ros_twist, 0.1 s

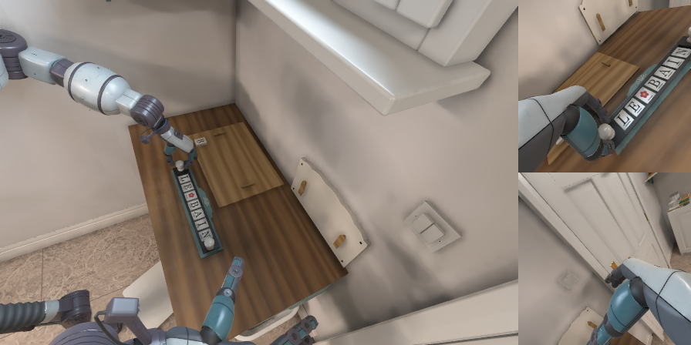R 679 -275 423, 80 46 -40, 46 -88 -10, 119, tips 21 -14 152, 30 130 154, 6 130 155. L 630 372 68, -22 5 -97, -94 26 22, 33, tips 21 -31 154, 34 -85 155, 9 -85 154. Base. Camera 590 -336 855, 32 54 -78, 91 -41 9

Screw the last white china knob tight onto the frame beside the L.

right_twist: {linear: {x: 0.000, y: 0.000, z: 0.000}, angular: {x: 0.00, y: 0.00, z: 0.00}}
right_gripper: {position: 0.119}
right_thumb: {thumb_x: 0.000, thumb_y: 0.000, thumb_z: 0.000}
right_index: {index_x: 0.000, index_y: 0.000, index_z: 0.000}
right_middle: {middle_x: 0.000, middle_y: 0.000, middle_z: 0.000}
left_twist: {linear: {x: 0.000, y: 0.001, z: 0.007}, angular: {x: 0.02, y: 0.02, z: 1.62}}
left_gripper: {position: 0.033}
left_thumb: {thumb_x: 0.000, thumb_y: 0.000, thumb_z: 0.000}
left_index: {index_x: 0.000, index_y: 0.000, index_z: 0.000}
left_middle: {middle_x: 0.000, middle_y: 0.000, middle_z: 0.000}
cmd_vel: {linear: {x: 0.000, y: 0.000}, angular: {z: 0.00}}
